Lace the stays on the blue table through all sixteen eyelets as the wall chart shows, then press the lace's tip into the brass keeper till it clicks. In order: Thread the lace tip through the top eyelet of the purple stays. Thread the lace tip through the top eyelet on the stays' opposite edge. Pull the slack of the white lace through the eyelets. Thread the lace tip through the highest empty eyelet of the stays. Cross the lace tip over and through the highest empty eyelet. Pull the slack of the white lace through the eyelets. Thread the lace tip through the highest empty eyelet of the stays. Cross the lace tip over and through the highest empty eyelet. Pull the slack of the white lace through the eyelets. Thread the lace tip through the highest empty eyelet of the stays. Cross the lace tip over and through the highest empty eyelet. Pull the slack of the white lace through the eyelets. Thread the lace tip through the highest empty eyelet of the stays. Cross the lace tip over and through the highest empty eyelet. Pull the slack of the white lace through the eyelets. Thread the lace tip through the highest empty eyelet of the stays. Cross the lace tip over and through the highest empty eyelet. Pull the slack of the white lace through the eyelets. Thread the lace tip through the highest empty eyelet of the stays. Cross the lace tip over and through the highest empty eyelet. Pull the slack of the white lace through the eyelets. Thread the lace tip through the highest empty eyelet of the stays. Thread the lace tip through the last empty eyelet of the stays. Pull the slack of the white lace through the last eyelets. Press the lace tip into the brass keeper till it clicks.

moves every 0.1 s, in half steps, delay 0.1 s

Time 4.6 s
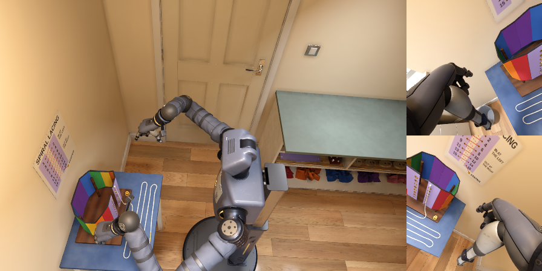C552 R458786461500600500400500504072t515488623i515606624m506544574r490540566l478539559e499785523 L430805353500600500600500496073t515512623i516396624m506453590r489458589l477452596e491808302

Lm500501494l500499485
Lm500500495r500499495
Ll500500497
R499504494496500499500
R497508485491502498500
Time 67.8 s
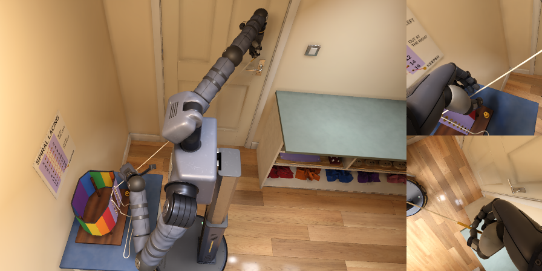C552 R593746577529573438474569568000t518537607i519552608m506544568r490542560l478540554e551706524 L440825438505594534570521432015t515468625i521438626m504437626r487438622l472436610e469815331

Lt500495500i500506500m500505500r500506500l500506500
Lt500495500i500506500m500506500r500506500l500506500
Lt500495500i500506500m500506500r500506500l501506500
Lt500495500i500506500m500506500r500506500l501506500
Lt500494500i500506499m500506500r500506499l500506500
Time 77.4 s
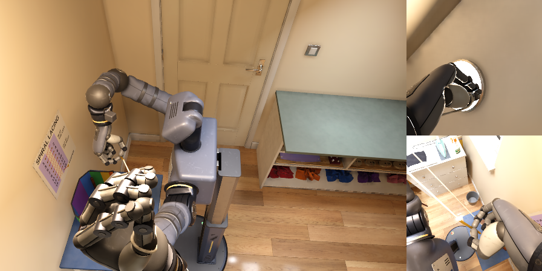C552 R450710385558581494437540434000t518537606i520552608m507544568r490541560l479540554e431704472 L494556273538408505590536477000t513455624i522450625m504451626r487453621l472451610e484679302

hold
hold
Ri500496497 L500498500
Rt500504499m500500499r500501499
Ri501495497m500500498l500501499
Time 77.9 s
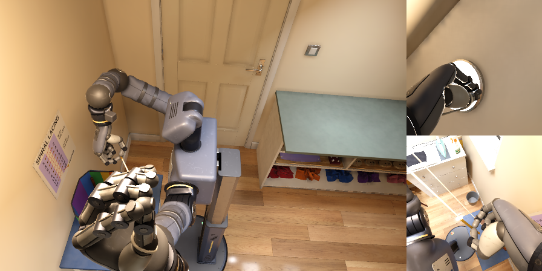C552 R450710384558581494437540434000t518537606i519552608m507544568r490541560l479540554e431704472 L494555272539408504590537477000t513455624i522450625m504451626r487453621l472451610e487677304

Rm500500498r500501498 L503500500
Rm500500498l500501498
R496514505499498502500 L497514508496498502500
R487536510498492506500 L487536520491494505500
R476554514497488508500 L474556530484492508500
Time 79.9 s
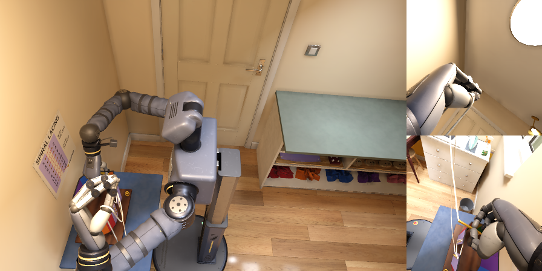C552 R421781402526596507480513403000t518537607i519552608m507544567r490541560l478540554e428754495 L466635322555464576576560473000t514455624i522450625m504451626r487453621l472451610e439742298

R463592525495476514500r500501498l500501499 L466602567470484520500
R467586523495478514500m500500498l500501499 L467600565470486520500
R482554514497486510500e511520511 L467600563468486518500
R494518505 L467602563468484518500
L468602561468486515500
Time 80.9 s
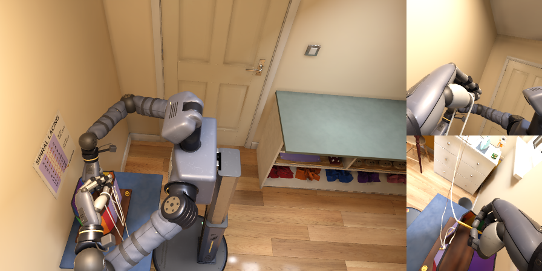C552 R413800407514599507496508400000t517538607i519552608m507544566r490542559l478540553e433766500 L448692353537525589573551455000t514455624i522450625m504451626r487453621l472451610e438772308

L479594534456488478500
L476594534456488478500
L475594536456486478500e543508460
L476594537456488478500e551498451
L477594536456488478500e544490456
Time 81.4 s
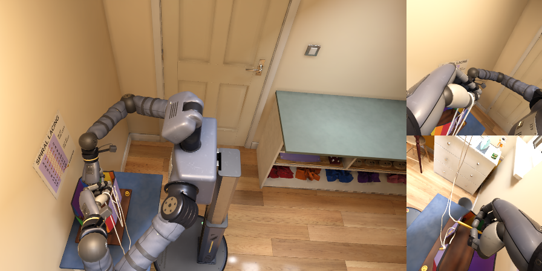C552 R413800407514599507496508400000t517538607i520552608m506544568r490542560l479540554e433766500 L442718362535552578585516450000t514455624i522450625m504451626r487453621l472451610e448777300

L477594536457488477500e544476453
L475594536457486477500e529470462
L475596536458486480500
L475594539458488480500e492468491
L475596539459490481500e484466498
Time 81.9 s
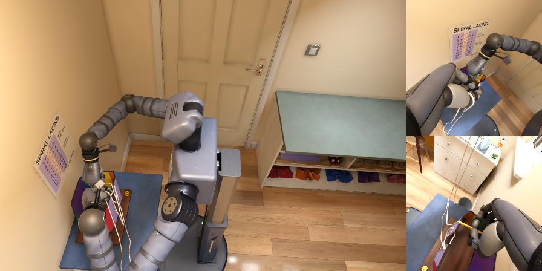C552 R413800407514599507496508400000t517538607i520552608m506544568r490542560l479540554e433766500 L436744371541571557590479461000t514455624i522450625m504451626r487453621l472451610e457772290

L479596534463492486500e478482508
L485598529468498493500e484490508
L494598521476512504500e505508496
L503600512487524517500
L512600507495532526500
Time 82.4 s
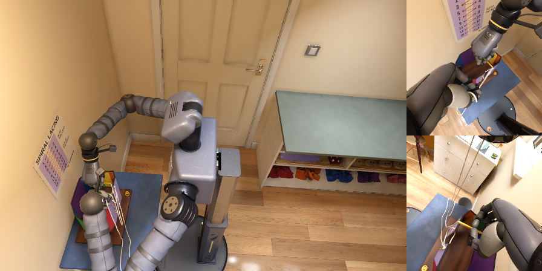C552 R413800407514599507496508400000t517538607i520552608m506544568r490542560l479540554e433766500 L432771378547582534587464467000t514455624i522450625m504451626r487453621l472451610e454768291

L516600505500536530500
L518600503500538530500
L518600503500538530500
L515602504501540531500
L516602505501540531500m500503498
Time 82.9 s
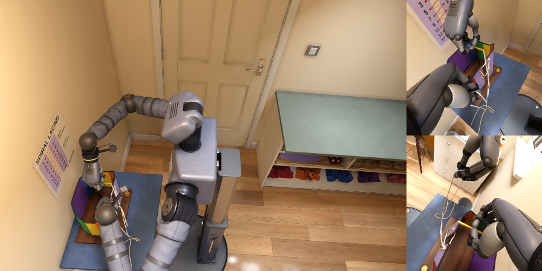C552 R413800407514599507496508400000t517538607i520552608m506544568r490542560l479540554e433766500 L436799378532593519578485439000t514455624i522450626m504451626r487453621l472451610e469777286

L518602503500538530500t502499499i499499500m500495500r499492502l499494501
L517602501498538532500t502517501i501486502m500482501r498480502l498482502
L517604501500540533500t502526501i501473501m500476501r499470501l500470500
L516604502501540531500t501526501i500476500m500477500r501479500
L516602502500540530500t500517500i499485498m500486499r502491498
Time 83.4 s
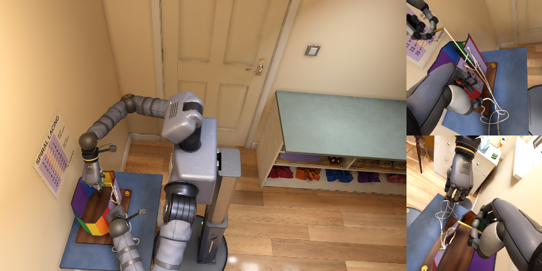C552 R413800407514599507496508400000t517538607i520552608m506544568r490542560l479540554e433766500 L439827379510599511552504415029t515474625i522430627m504430626r486428623l471427611e483781283

L516596502499536527500r502495499l501495499
L512562501499522517500r501496499
L506522499499508507500
hold
hold
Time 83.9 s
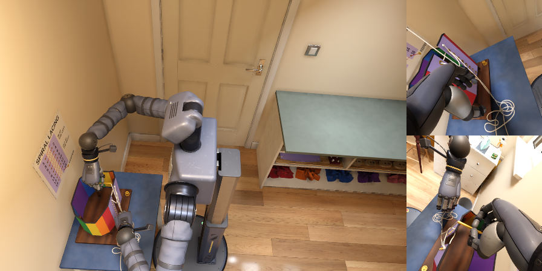C552 R413800407514599507496508400000t517538607i520552608m506544568r490542560l479540554e433766500 L442843379496599509532510406050t515486625i521421625m504421625r488420622l472419610e488784284

hold
hold
L496498502
R499500502 L493498502
hold
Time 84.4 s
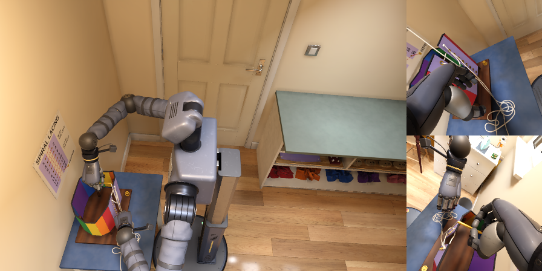C552 R413800407514599507496508400000t517538607i520552608m506544568r490542560l479540554e433766500 L441843379496599509532510406050t515486625i521421625m504421625r488420622l472418610e488784284

Rt501502499r500500501
R500500500
hold
hold
Li500499500
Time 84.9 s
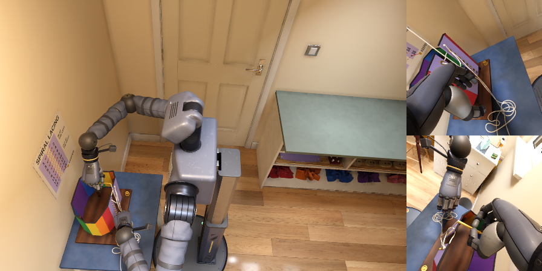C552 R412800407514599507496508400000t518538607i520552608m506544568r490542561l479540555e433766500 L441843379497599509532510406050t515486625i521421625m504421625r488420622l472418610e488784284

Lt500505500i499493501m500508497r500505499l501501500
Lt500514501i497484501m501523483r500522490l502514498
Lt500521499i495481499m502531464r501535470l505534486
Lt500520498i495485498m502524461r502532456l506539465
Li497490498m501511473r502515459l504523457
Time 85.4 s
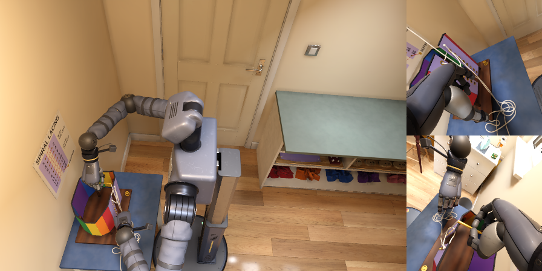C552 R412800407514599507496508400000t518538607i520552608m506544568r490542561l479540555e433766500 L441843379497599509532510406062t515503625i517402626m505451597r489452599l476446601e488784284

Lr501504480l502508470
Li500498499m500501493l500501488
Lr500500498l501500498
Lr500500498l501500498
L500498500501498498500t500492501i500504500m500500499r500499497l500499497
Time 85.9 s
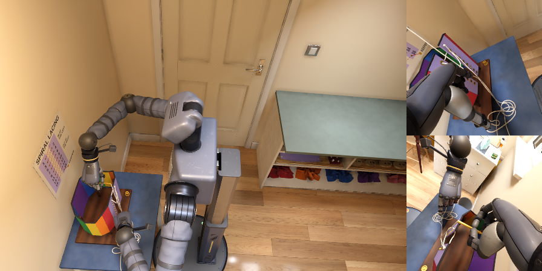C552 R412800407514599507496508400000t518538607i520552608m506544568r490542561l479540555e433766500 L441843379497599509532510406069t515512623i515398625m506457575r490461569l479462563e488784284

L499488502501482486500t500485501i500511500
L499478502501466473500t500485498
L500472500500458467500t500488493i500506497l500500499
L498472499500456464500t500488485i499509486
L498472499500456464500t500490486i500512483
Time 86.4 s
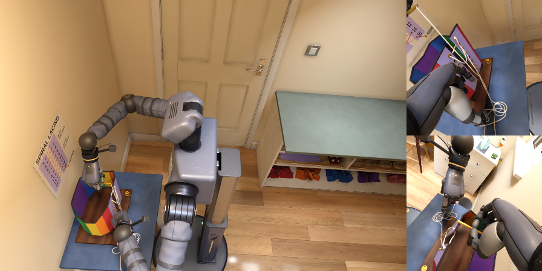C552 R412800407514599507496508400000t518538607i520552608m506544568r490542561l479540555e433766500 L441838379513598511555502417043t515492619i515412624m506457575r490460567l479461560e488786285

L497472500500456464500t501489490i501510486
L498472499500456464500t502487496i502510495
L500472500500456464500t502486498i502510499
L501472498500456464500t501491499i502512500
L500472497500456464500i500505500
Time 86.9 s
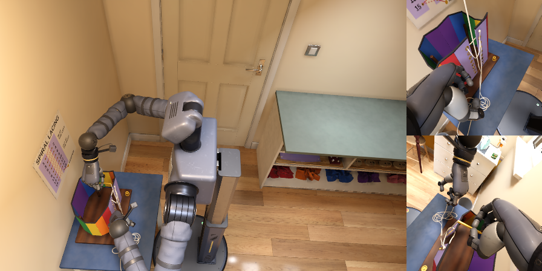C552 R412800407514599507496508400000t518538607i520552608m506544568r490542561l479540555e433766500 L442830379538590522581479445013t517472607i517431608m506457575r490460567l478461560e486788287

L500474497500456464500i500505500
L500474497500456464500t499504500i500502499
L502474497499456466500t500503499i501506498m500500498r500500498l500500499
L502474497500456467500t500498500i500501500m500499500r500500499l501500500
L502474497501458466500t500498500i500501500m500499500
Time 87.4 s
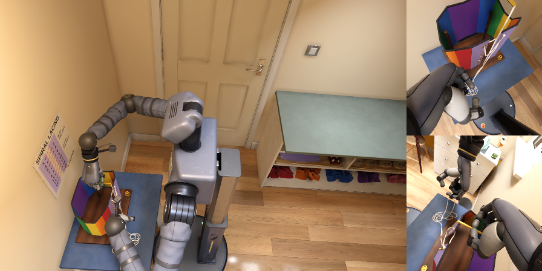C552 R412800407514599507496508400000t518538607i520552608m506544568r490542561l479540555e433766500 L443823379552575541585452480010t517472606i518439607m506457573r490460565l478461559e484790288

L502474497500458464500i500499501m500500501r500500501
L502474497500456464500i500502500
L504474498500456464500t501497499i501504498m500500498r500500498l500500499
L504474498501456466500t500499500i500501499m501500500r500500499l499500500
L503474500503458464500t500499500i499498500m500500501r500500501l500500501
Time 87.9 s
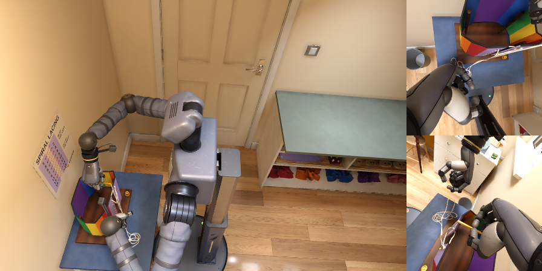C552 R412800407514599507496508400000t518538607i520552608m506544568r490542561l479540555e433766500 L443815379552558563567427512005t518469606i519440607m506457573r490460565l479461559e482790289

L500476503509458466500t500500501r500500501l500500501
L494480508513460470500i500499501
L485486516524464476500
L478490526533464480500
L475494532538464484500e542534517
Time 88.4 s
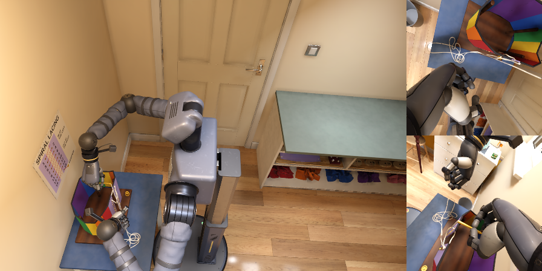C552 R412800407514599507496508400000t518538607i520552608m506544568r490542561l479540555e433766500 L441809383538534586538409519006t518468607i518438608m506457574r490460566l478461560e485791289

L474494533539466485500e546540526
L473494535542466485500
L472494536543464487500
L472496536541464486500
L472496536541464486500
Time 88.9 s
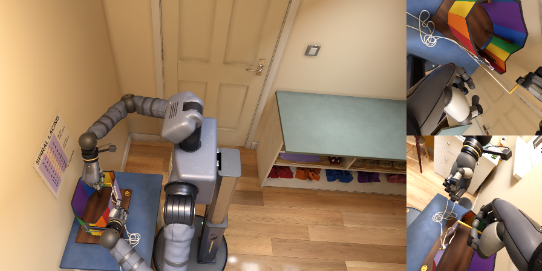C552 R412800407514599507496508400000t518538607i520552608m506544568r490542561l479540555e433766500 L432806392510495599522403493006t518468607i518438608m506457574r490460566l478461560e496801296

L472494539542464485500
L474494540541464486500
L474494540541464486500
L475494539538468487500
L484496523525480491500
